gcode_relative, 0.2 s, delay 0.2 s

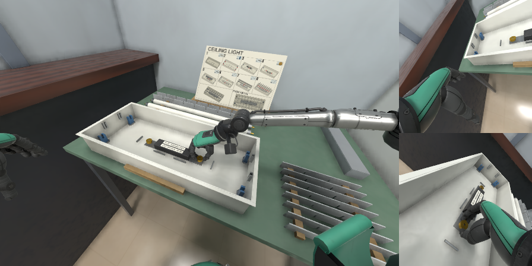R 467 -163 24, 0 1 -100, 54 84 1, 17, tips 13 32 124, 24 65 126, 7 64 125, -10 41 57, -21 41 52. L 460 285 141, 0 0 -100, -100 0 0, 96, tips 15 12 123, 21 -106 124, 4 -106 125, -13 -107 122, -28 -104 102. Base. Head -19 31. Camera 162 -29 437, 71 -28 -65, -32 -95 6

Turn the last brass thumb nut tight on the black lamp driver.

T1 G91 G1 X-0.7 Y-0.3 Z0.0 A-0.2 B-0.2 C-16.3 S1.9
T1 M100 (middle) 0.1 -1.4 -0.1
T1 M100 (ring) 0.4 1.7 -0.7
